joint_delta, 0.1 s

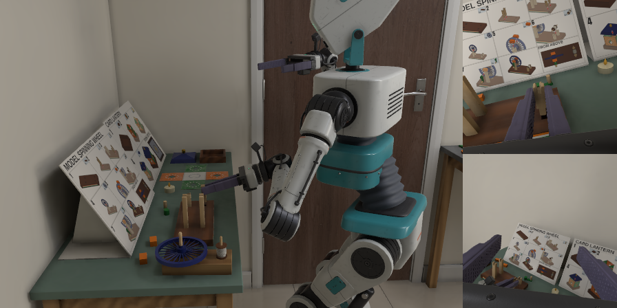R joints 48 36 -10 144 -101 65 19, 361 -23 1191, 41 91 -7, 91 -41 -2, 128. L joints 5 39 -54 134 -49 -105 -105, 416 309 837, 77 58 -27, 58 -81 -11, 17. Torso joints 288. Base. Camera -361 1276 1354, 54 -78 -31, -82 -57 -2

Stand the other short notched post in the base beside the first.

R501500500500500500501500 L487498503494485508502483 B500500500
